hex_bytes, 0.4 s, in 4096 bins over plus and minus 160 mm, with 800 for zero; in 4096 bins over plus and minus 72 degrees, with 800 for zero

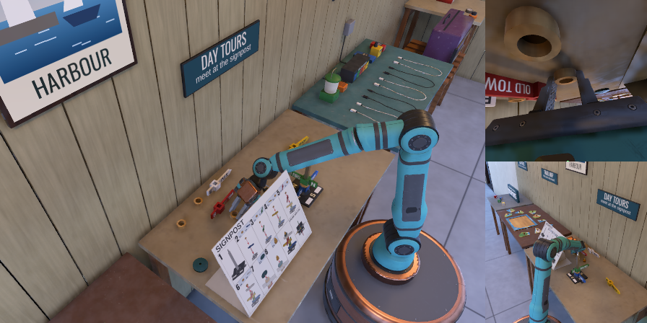R -5 1185 918, -52 75 -40, 62 0 -79, 34. Base. Camera 1203, 1 70 72, 100 -2 0

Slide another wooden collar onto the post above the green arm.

6A67B5490853815855C6F800800800
